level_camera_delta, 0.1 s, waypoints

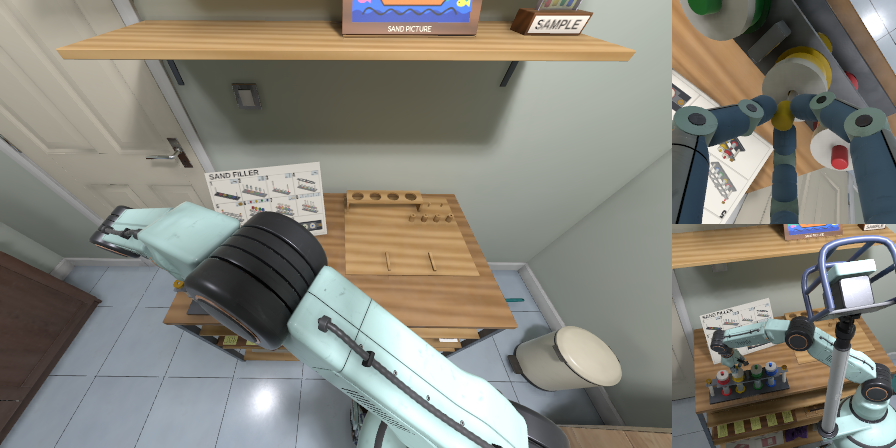R -325 557 293, 18 97 19, -93 23 -28, 13, tips 0 -15 146, 13 7 147, -12 7 147. Base. Head 0 50. Camera 768, 0 76 64, 100 0 0

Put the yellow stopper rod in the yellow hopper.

R500518500500500500487t500503499i494497497m506496497 B501500500 E499500
